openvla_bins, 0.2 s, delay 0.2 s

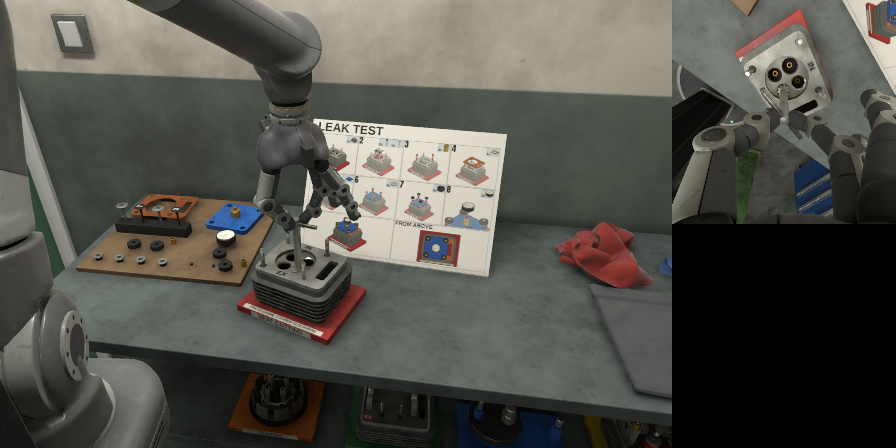R -69 -10 825, 1 85 52, 87 -27 42, 5, tips 0 -15 174, 30 95 177, 0 13 175, -30 99 175. Base. Camera 622, 0 -86 -52

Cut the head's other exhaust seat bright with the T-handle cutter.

128 128 128 129 199 171 0 128 128 128 128 128 128 128 128 128 128 128 128 128 128 128
